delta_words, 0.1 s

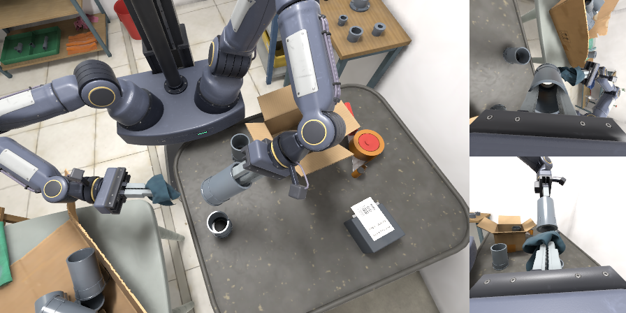R -243 590 169, 100 7 -1, 1 -21 -98, 3. L -19 538 181, -69 71 -15, -72 -70 1, 34. Base. Camera 867, -5 91 40, 100 5 0

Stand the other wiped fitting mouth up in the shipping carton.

R right 0 tipaway 0 close 3 L up 1 tipaway 0 open 18 B500500500
